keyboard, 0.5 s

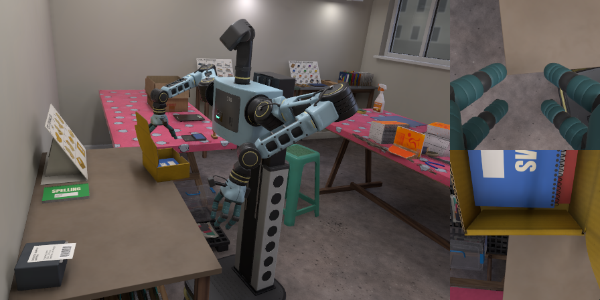R -296 589 1742, 0 100 0, -87 0 -49, 112, tips 19 -81 121, 19 82 122, -19 81 121, -19 -82 121. L 24 578 972, -31 95 -9, -27 0 96, 30, tips 19 23 131, 19 -23 131, -19 -23 131, -19 23 131. Base. Camera 729, 2 34 94, 100 -6 0

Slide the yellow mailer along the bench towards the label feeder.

B 1 1 2.0
